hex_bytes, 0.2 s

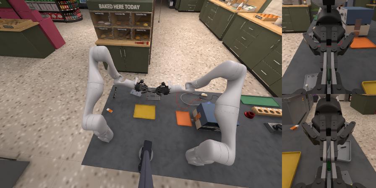R 132 701 591, -93 34 16, 17 0 99, 5. L 79 696 600, 95 28 -16, -16 0 -99, 5. Camera 820, 0 78 62, 100 0 0

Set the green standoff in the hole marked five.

800800800800800800FFF800800800800800800FFF
